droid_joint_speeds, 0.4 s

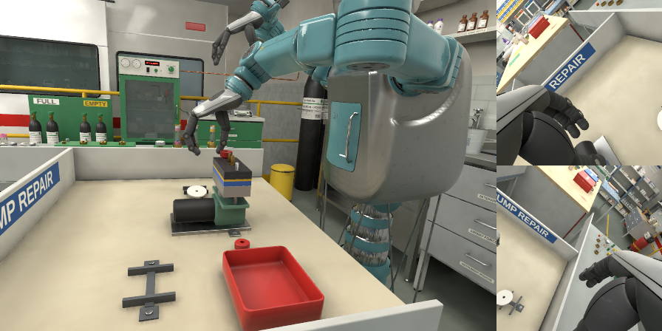R joints 129 21 -83 106 -96 96 -96, 465 -34 369, 0 0 -100, 100 0 0, 96, tips 15 -12 123, 21 106 124, 4 106 125. L joints 103 43 -97 115 54 -81 86, 537 169 155, 0 0 -100, -99 -16 0, 37, tips 21 -20 125, 24 -72 125, 6 -72 125. Torso joints 263. Base. Camera 535 834 284, -13 -96 -24, -99 12 6

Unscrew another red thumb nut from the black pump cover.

[-0.01, 0.01, 0.00, 0.01, 0.00, 0.00, 0.00, 0.00, 0.000, 0.000, 0.000, 0.000, 0.000, 0.000, 0.000, 0.000, 0.000, 0.01, 0.20, -0.01, 0.24, -0.02, -0.03, 0.02, 0.66, -0.007, -0.001, -0.001, 0.000, 0.000, 0.000, 0.000, 0.000, 0.000, 0.001, 0.000, 0.000, 0.000]
